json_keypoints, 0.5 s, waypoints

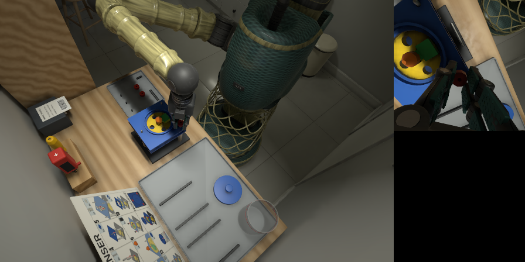R 583 -51 173, 0 0 -100, -48 88 0, 20. Camera 916 192 879, -42 -22 -88, -60 80 9
{"arm": {"points": [583.3, -50.7, 293.4, 592.7, -68.6, 173.4, 573.3, -33.4, 173.4]}}

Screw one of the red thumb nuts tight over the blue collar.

{"arm": {"points": [583.2, -50.9, 289.9, 590.6, -65.4, 169.9, 574.9, -37.0, 169.9]}}
